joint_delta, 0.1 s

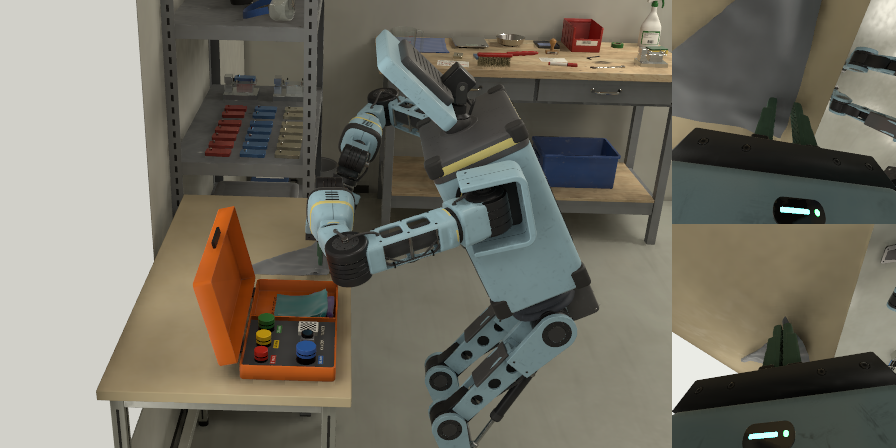R joints 122 55 -107 133 -116 55 -9, 441 -147 32, 34 35 -87, -93 -1 -36, 2. L joints 102 23 -80 110 -103 91 -5, 432 27 22, 1 -12 -99, -100 -1 -1, 21. Torso joints 393. Base. Camera 379 2057 1052, 1 -91 -41, -100 -3 3

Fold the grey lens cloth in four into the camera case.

R500500500500500500500501 L501493506471511497478515 B500500500
